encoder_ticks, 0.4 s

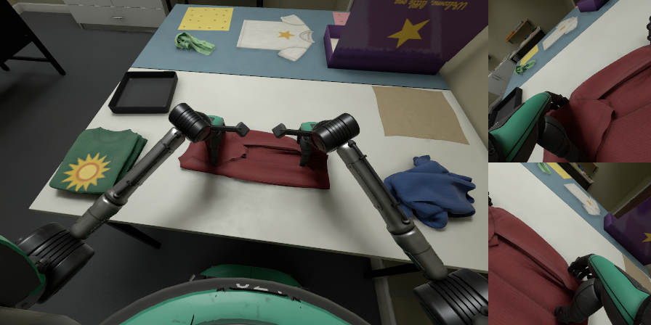R joints 21 22 -32 110 6 -81 37, 492 -116 798, -3 0 -100, 100 -1 -3, 70, tips 15 4 124, 21 90 126, 4 89 125, -13 90 122, -28 92 108. L joints 21 27 -32 111 10 -79 37, 490 134 798, -3 0 -100, -100 1 3, 96, tips 15 12 123, 21 -107 124, 4 -106 125, -12 -107 122, -28 -104 102. Torso joints 257. Base. Head 6 51. Camera 121 8 1297, 53 7 -84, 11 -99 -1
2284,2300,1688,3297,2121,1130,2467,70,15,4,124,21,90,126,4,89,125,-13,90,122,-28,92,108,2285,2354,1686,3313,2165,1148,2472,96,15,12,123,21,-107,124,4,-106,125,-12,-107,122,-28,-104,102,257,0,0,2048,2120,2629

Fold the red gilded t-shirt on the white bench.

2285,2299,1689,3291,2126,1126,2465,69,15,4,124,21,89,126,3,87,125,-12,91,122,-28,92,109,2276,2358,1686,3323,2165,1143,2476,96,15,13,123,21,-106,124,3,-104,126,-12,-108,122,-28,-104,102,257,0,0,2048,2120,2629
